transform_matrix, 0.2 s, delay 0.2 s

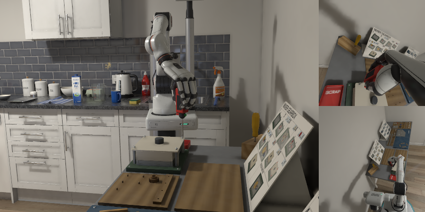R 575 90 236, -1 -1 -100, 65 76 -1, 36, tips 21 38 176, 29 94 178, 6 96 178, -18 89 173, -38 122 156. Base. Camera 1970 42 471, -98 -4 -17, -4 100 -2
matrix: -0.760 0.650 -0.013 0.575 0.650 0.760 -0.007 0.090 0.005 -0.013 -1.000 0.236; gripper: 0.036; thumb: 0.021 0.038 0.176; index: 0.029 0.094 0.178; middle: 0.006 0.096 0.178; ring: -0.018 0.089 0.173; little: -0.038 0.122 0.156
base: 0.000 0.000 0.000

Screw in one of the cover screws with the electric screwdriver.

matrix: -0.760 0.650 -0.013 0.573 0.650 0.760 -0.008 0.090 0.005 -0.014 -1.000 0.224; gripper: 0.021; thumb: 0.026 0.076 0.162; index: 0.029 0.070 0.170; middle: 0.006 0.085 0.174; little: -0.039 0.126 0.155
